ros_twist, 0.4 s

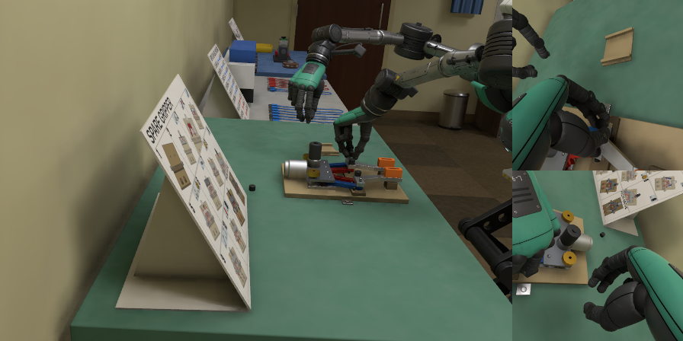R 600 -150 129, 0 -2 -100, 49 87 -1, 20, tips 15 29 124, 23 64 125, 6 65 125, -10 40 66, -22 39 60. L 490 -81 57, -1 -1 -100, -64 77 0, 5, tips 16 -36 124, 24 -55 125, 6 -56 124, -10 -43 56, -22 -42 51. Base. Camera 745 1142 446, -1 -94 -35, -100 -1 5

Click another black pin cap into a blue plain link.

right_twist: {linear: {x: 0.000, y: 0.000, z: 0.000}, angular: {x: 0.00, y: 0.00, z: 0.00}}
right_gripper: {position: 0.020}
right_thumb: {thumb_x: 0.000, thumb_y: 0.000, thumb_z: 0.000}
right_index: {index_x: 0.000, index_y: 0.000, index_z: 0.000}
right_middle: {middle_x: 0.000, middle_y: 0.000, middle_z: 0.000}
right_ring: {ring_x: 0.000, ring_y: 0.000, ring_z: 0.000}
right_little: {little_x: 0.000, little_y: 0.000, little_z: 0.000}
left_twist: {linear: {x: 0.001, y: -0.002, z: 0.011}, angular: {x: 0.00, y: 0.00, z: 0.00}}
left_gripper: {position: 0.000}
left_thumb: {thumb_x: 0.000, thumb_y: 0.000, thumb_z: 0.000}
left_index: {index_x: 0.000, index_y: 0.000, index_z: 0.000}
left_middle: {middle_x: 0.000, middle_y: 0.000, middle_z: 0.000}
left_ring: {ring_x: 0.000, ring_y: 0.000, ring_z: 0.000}
left_little: {little_x: 0.000, little_y: 0.000, little_z: 0.000}
cmd_vel: {linear: {x: 0.000, y: 0.000}, angular: {z: 0.000}}
